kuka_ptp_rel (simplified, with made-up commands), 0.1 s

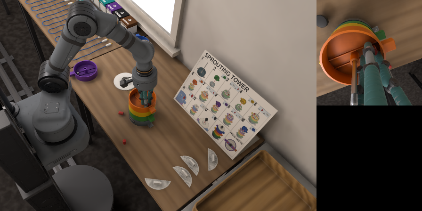R joints -59 90 22 112 -17 49 -64, 436 -56 133, 3 -7 -100, 39 -92 8, 19. Torso joints 714. Base. Camera -21 -618 1092, 41 44 -80, 79 -61 8

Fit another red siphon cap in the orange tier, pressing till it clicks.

PTP_REL {A1 0.10, A2 -0.05, A3 -0.81, A4 0.04, A5 -0.16, A6 0.81, A7 -0.37}
GRIP(9.9)
